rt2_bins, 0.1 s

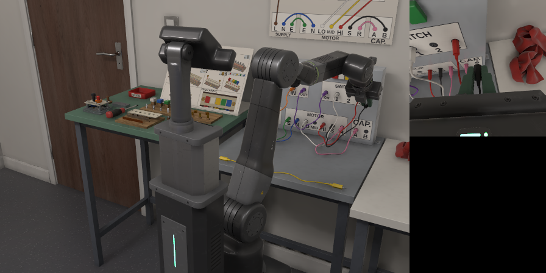R 703 -114 194, 70 4 -71, 5 -100 0, 12. Base. Camera -795 -580 671, 71 59 -38, 63 -78 -2

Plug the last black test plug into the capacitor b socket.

0 133 129 112 127 128 132 254 128 128 128
